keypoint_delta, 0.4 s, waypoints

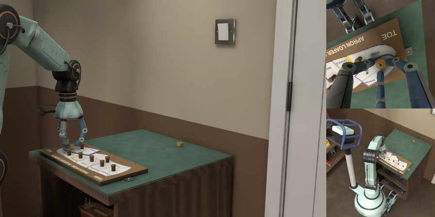R -322 371 1307, 0 100 1, 19 -1 98, 29, tips 0 -23 147, 19 11 147, -20 11 147. Base. Camera 414, 0 19 98, 100 0 0

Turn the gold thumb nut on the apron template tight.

R500500500547500511453500491t500500500i501500500m500500500 B500500500
